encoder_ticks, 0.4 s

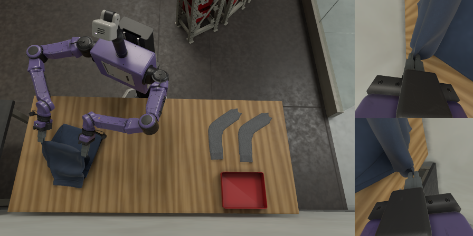R joints 87 59 90 107 -121 -57 -17, 660 -224 944, 82 13 -56, 56 8 83, 4. L joints 102 22 74 101 -110 -95 37, 619 42 945, 82 13 -56, -55 -9 -83, 6. Torso joints 669. Base. Camera 622 578 2274, -31 -11 -94, -44 90 4
3040,2719,3069,3264,671,1402,1850,4,3208,2295,2891,3198,800,971,2471,6,669,0,0,2048

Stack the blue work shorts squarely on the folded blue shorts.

3006,2779,3048,3352,596,1406,1909,0,3182,2293,2874,3263,793,914,2557,5,669,0,0,2048
